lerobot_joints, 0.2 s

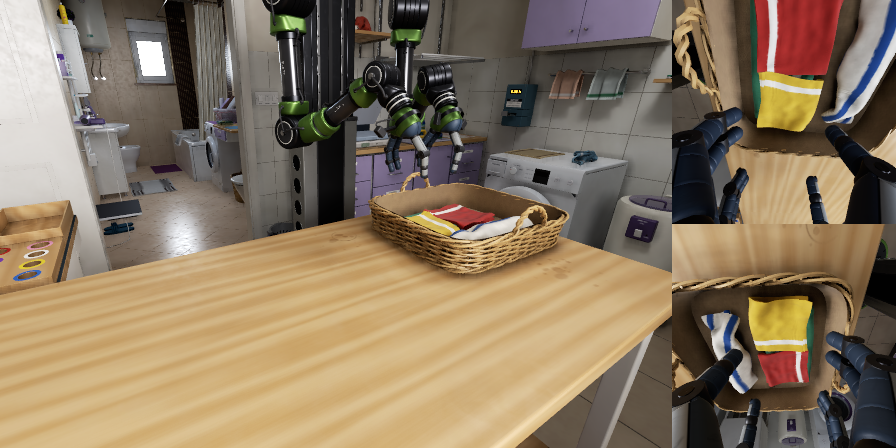R joints -19 -5 127 -5 -80 -157, 455 -75 1071, 2 19 -98, -100 1 -2, 92, tips 0 -55 146, 12 54 147, -12 54 147. L joints -27 -1 124 -11 -82 -152, 456 31 1072, 2 -15 -99, 100 0 2, 92, tips 0 55 146, 12 -53 147, -12 -54 147. Torso joints 773. Base. Camera 1115 -705 1263, -79 49 -36, 53 85 0
{"right_j1.pos": -19.3, "right_j2.pos": -4.8, "right_j3.pos": 127.3, "right_j4.pos": -5.0, "right_j5.pos": -80.4, "right_j6.pos": -157.5, "right_grip.pos": 73, "right_thumb_x.pos": 0.0, "right_thumb_y.pos": -55.2, "right_thumb_z.pos": 146.0, "right_index_x.pos": 11.5, "right_index_y.pos": 53.8, "right_index_z.pos": 147.2, "right_middle_x.pos": -11.5, "right_middle_y.pos": 54.1, "right_middle_z.pos": 147.0, "left_j1.pos": -27.3, "left_j2.pos": -1.5, "left_j3.pos": 124.1, "left_j4.pos": -11.4, "left_j5.pos": -82.0, "left_j6.pos": -152.2, "left_grip.pos": 73, "left_thumb_x.pos": 0.0, "left_thumb_y.pos": 55.3, "left_thumb_z.pos": 145.9, "left_index_x.pos": 11.5, "left_index_y.pos": -53.4, "left_index_z.pos": 147.4, "left_middle_x.pos": -11.5, "left_middle_y.pos": -53.6, "left_middle_z.pos": 147.1, "t1.pos": 772.7, "forward.pos": 0.0, "left.pos": 0.0, "turn_left.pos": 0.0}

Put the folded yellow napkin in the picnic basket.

{"right_j1.pos": -19.0, "right_j2.pos": -4.0, "right_j3.pos": 129.6, "right_j4.pos": -4.7, "right_j5.pos": -83.5, "right_j6.pos": -158.1, "right_grip.pos": 100, "right_thumb_x.pos": 0.0, "right_thumb_y.pos": -74.0, "right_thumb_z.pos": 145.9, "right_index_x.pos": 11.5, "right_index_y.pos": 70.9, "right_index_z.pos": 147.1, "right_middle_x.pos": -11.5, "right_middle_y.pos": 73.1, "right_middle_z.pos": 146.9, "left_j1.pos": -27.0, "left_j2.pos": -0.8, "left_j3.pos": 126.6, "left_j4.pos": -11.1, "left_j5.pos": -85.2, "left_j6.pos": -153.2, "left_grip.pos": 100, "left_thumb_x.pos": 0.0, "left_thumb_y.pos": 74.1, "left_thumb_z.pos": 145.9, "left_index_x.pos": 11.5, "left_index_y.pos": -73.4, "left_index_z.pos": 146.8, "left_middle_x.pos": -11.5, "left_middle_y.pos": -73.6, "left_middle_z.pos": 147.0, "t1.pos": 772.7, "forward.pos": 0.0, "left.pos": -0.1, "turn_left.pos": 0.0}
